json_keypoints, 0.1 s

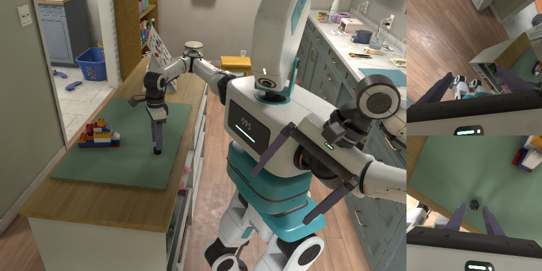R 292 -365 61, -1 1 -100, -9 -100 0, 49. L 250 285 322, 35 -25 -90, 40 -83 39, 128. Base. Camera 637 645 770, -40 -74 -53, -89 45 4
{"right": {"points": [292.6, -366.0, 180.9, 295.0, -330.7, 61.1, 288.4, -399.9, 60.8]}, "left": {"points": [207.9, 315.4, 429.9, 279.6, 223.6, 350.5, 220.1, 346.2, 292.9]}, "base": [0.0, 0.0, 0.000]}

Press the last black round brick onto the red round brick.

{"right": {"points": [292.6, -367.0, 162.9, 294.8, -333.7, 43.1, 288.6, -398.9, 42.8]}, "left": {"points": [208.0, 315.4, 429.9, 279.6, 223.5, 350.5, 220.2, 346.2, 292.9]}}
